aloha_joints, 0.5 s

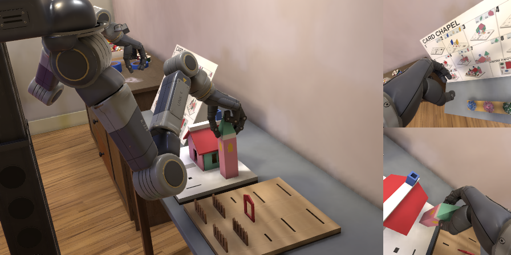R joints 27 28 -65 114 0 -98 42, 445 -75 143, 1 -2 -100, 100 -1 1, 35, tips 15 21 124, 24 71 125, 7 72 125, -10 43 57, -22 42 52. L joints 107 46 -61 120 48 -94 10, 332 471 223, 0 1 -100, -91 -42 0, 28, tips 15 -25 124, 24 -68 125, 6 -68 125, -10 -40 66, -21 -39 59. Torso joints 617. Base. Camera -2 -1113 635, 29 88 -39, 93 -35 -9
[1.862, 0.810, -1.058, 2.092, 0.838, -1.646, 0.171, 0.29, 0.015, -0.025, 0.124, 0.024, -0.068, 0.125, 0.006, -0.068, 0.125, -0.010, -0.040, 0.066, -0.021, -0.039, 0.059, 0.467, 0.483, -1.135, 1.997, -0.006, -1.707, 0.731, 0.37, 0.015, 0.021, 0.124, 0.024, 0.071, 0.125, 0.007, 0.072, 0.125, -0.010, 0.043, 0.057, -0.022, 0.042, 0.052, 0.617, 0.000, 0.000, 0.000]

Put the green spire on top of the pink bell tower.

[1.861, 0.811, -1.058, 2.092, 0.839, -1.646, 0.172, 0.29, 0.015, -0.026, 0.124, 0.024, -0.068, 0.125, 0.006, -0.068, 0.125, -0.010, -0.040, 0.066, -0.021, -0.039, 0.059, 0.463, 0.482, -1.134, 1.997, -0.012, -1.713, 0.739, 0.42, 0.015, 0.018, 0.125, 0.024, 0.075, 0.126, 0.007, 0.075, 0.125, -0.010, 0.043, 0.057, -0.022, 0.042, 0.052, 0.616, 0.000, 0.000, 0.000]
